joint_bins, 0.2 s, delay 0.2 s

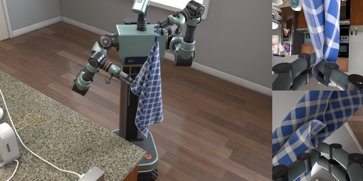R joints 30 31 131 -101 83 31, 489 -120 1242, 47 80 -38, -70 7 -71, 0, tips 0 -6 146, 12 8 147, -12 6 147. L joints 92 -9 81 54 -105 -96, 554 -28 1557, 40 -85 -34, 91 42 0, 0, tips 0 7 145, 12 -2 147, -12 -3 147. Torso joints 739. Camera 1742 -362 2061, -81 17 -56, 17 98 6

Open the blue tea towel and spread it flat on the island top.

128 128 128 128 128 128 45 128 123 129 128 132 129 128 133 129 128 128 128 128 128 128 0 128 128 128 128 128 128 128 128 128 128
